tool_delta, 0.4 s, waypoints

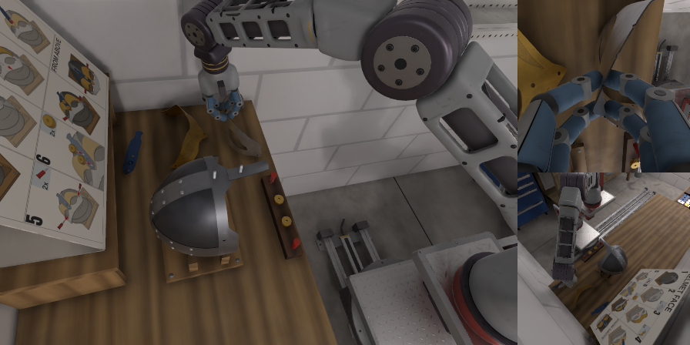R 0 599 572, 19 98 6, 95 -19 26, 0, tips 18 -7 147, 18 7 147, -18 7 147, -18 -7 147. Base. Camera 702, 13 83 54, 99 -15 0

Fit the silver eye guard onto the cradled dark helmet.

R500501494t500534474i500453458m500453457r500547457 B500500500
